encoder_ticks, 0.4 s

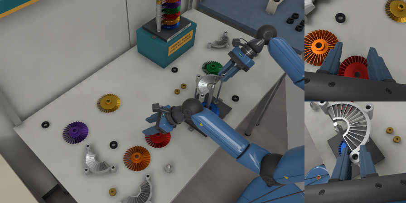R joints -6 15 106 38 -95 131, 560 -33 201, 27 64 -72, 92 -39 0, 20. L joints 2 15 88 -23 -64 -148, 661 317 107, 60 37 -71, 52 -85 0, 49. Torso joints 705. Base. Camera 246 729 1004, 43 -45 -78, -73 -68 -1
1985,2220,3257,2477,967,3541,20,2075,2217,3054,1790,1321,363,49,705,0,0,2048

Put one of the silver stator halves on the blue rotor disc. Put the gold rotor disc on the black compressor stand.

1985,2203,3232,2476,1002,3516,0,2075,2217,3054,1790,1321,364,49,705,0,0,2048
